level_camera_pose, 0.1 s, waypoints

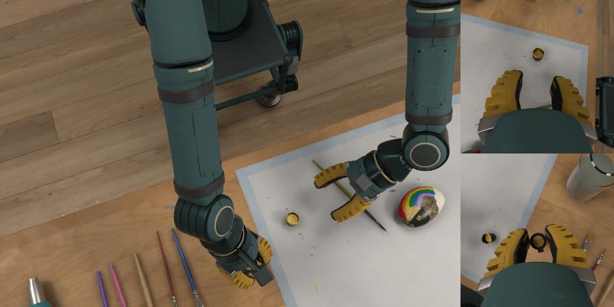R 43 839 63, 39 87 -31, -61 0 -79, 28. L 192 854 189, -64 71 -30, -42 0 91, 46. Camera 911, 0 95 31, 100 0 0
R511710266539587469439500421028 L548713297436571470458500591046

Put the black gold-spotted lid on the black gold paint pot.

R512706268542587474447500415025 L548714297436571470458500591044
